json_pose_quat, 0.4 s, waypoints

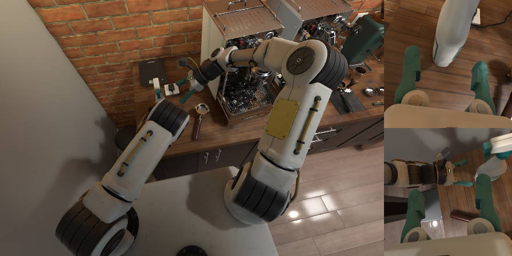R 486 -70 339, 1 75 -66, 100 -1 0, 72. L 534 27 118, 88 -1 -47, -1 -100 0, 72. Camera 9 -15 905, 48 -10 -87, -20 -98 0
{"right": {"position": [0.486, -0.070, 0.339], "rotation": [0.288, -0.649, -0.640, -0.293], "gripper": 0.072}, "left": {"position": [0.534, 0.027, 0.118], "rotation": [0.002, 0.858, -0.003, 0.513], "gripper": 0.072}}

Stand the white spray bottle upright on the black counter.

{"right": {"position": [0.486, -0.065, 0.341], "rotation": [0.288, -0.646, -0.646, -0.287]}, "left": {"position": [0.535, 0.023, 0.113], "rotation": [-0.003, 0.858, 0.003, 0.513]}}
